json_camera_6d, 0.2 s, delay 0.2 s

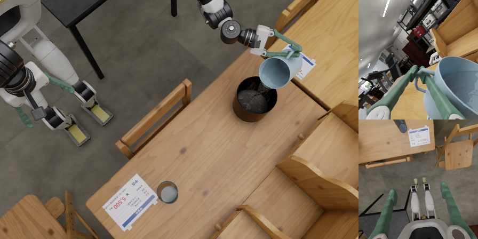R -352 -39 827, 0 29 96, -71 67 -20, 124. L 424 -246 1103, 95 30 -9, -19 78 59, 4. Camera 1278, -1 -29 -96
{"right": {"position": [-0.352, -0.039, 0.827], "rotation": [0.704, 0.679, -0.209, -0.710, 0.675, -0.201], "gripper": 0.124}, "left": {"position": [0.424, -0.246, 1.103], "rotation": [-0.241, 0.546, -0.802, -0.190, 0.784, 0.591], "gripper": 0.004}}

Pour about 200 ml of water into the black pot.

{"right": {"position": [-0.354, -0.039, 0.827], "rotation": [0.704, 0.678, -0.209, -0.710, 0.675, -0.201], "gripper": 0.124}, "left": {"position": [0.419, -0.242, 1.098], "rotation": [-0.267, 0.581, -0.769, -0.156, 0.762, 0.629], "gripper": 0.000}}
